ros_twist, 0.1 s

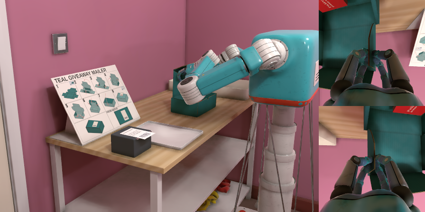R 492 -127 188, 81 14 -58, 29 76 58, 2, tips 0 -7 121, 9 0 123, 0 9 122, -10 0 122. L 501 83 185, 80 -19 -57, -22 79 -57, 3, tips 0 8 121, 9 0 122, 0 -8 121, -11 0 121. Base. Camera -304 1642 535, 50 -82 -27, -86 -52 0

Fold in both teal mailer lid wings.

right_twist: {linear: {x: 0.003, y: 0.018, z: -0.002}, angular: {x: -0.02, y: 0.00, z: -0.23}}
right_gripper: {position: 0.000}
right_thumb: {thumb_x: 0.000, thumb_y: 0.000, thumb_z: 0.000}
right_index: {index_x: -0.008, index_y: 0.010, index_z: -0.008}
right_middle: {middle_x: 0.000, middle_y: 0.000, middle_z: 0.000}
right_ring: {ring_x: 0.000, ring_y: 0.000, ring_z: 0.000}
left_twist: {linear: {x: 0.002, y: -0.018, z: 0.002}, angular: {x: -0.03, y: 0.01, z: 0.23}}
left_gripper: {position: 0.000}
left_thumb: {thumb_x: 0.000, thumb_y: 0.000, thumb_z: 0.000}
left_index: {index_x: 0.000, index_y: 0.000, index_z: 0.000}
left_middle: {middle_x: 0.000, middle_y: 0.000, middle_z: 0.000}
left_ring: {ring_x: 0.000, ring_y: 0.000, ring_z: 0.000}
cmd_vel: {linear: {x: 0.000, y: 0.000}, angular: {z: 0.00}}
